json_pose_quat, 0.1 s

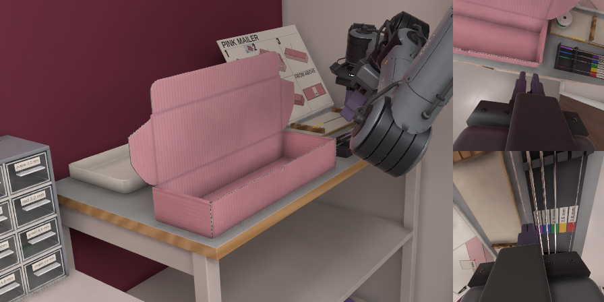R 576 -346 59, 14 1 -99, -99 8 -14, 1. L 423 -17 148, 56 -2 -83, -4 -100 0, 14. Base. Camera -98 1099 464, 58 -75 -31, -80 -60 -5
{"right": {"position": [0.576, -0.346, 0.059], "rotation": [0.054, -0.676, 0.734, -0.045], "gripper": 0.001}, "left": {"position": [0.423, -0.017, 0.148], "rotation": [0.006, 0.955, -0.019, 0.295], "gripper": 0.014}, "base": [0.000, 0.000, 0.000]}

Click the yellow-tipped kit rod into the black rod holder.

{"right": {"position": [0.525, -0.331, 0.054], "rotation": [0.027, -0.676, 0.736, -0.004], "gripper": 0.000}, "left": {"position": [0.422, -0.017, 0.148]}}
